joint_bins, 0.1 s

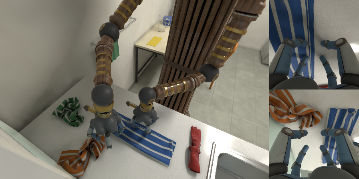R joints 16 53 -71 67 44 -83 -98, 797 -26 1040, 13 2 -99, -79 60 -10, 70, tips 0 -45 179, 45 0 179, 0 45 179, -45 0 179. L joints 1 11 -25 90 5 -100 78, 585 53 929, 0 0 -100, -60 -80 0, 69, tips 0 44 179, 44 1 179, 0 -44 179, -45 0 179. Torso joints 636. Camera 936 250 1701, -53 -40 -75, -61 79 0

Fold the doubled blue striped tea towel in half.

128 128 128 128 128 128 128 91 128 128 128 128 128 128 128 128 128 128 128 128 128 129 128 127 128 128 128 77 128 128 128 128 128 128 128 128 128 128 128 128 128
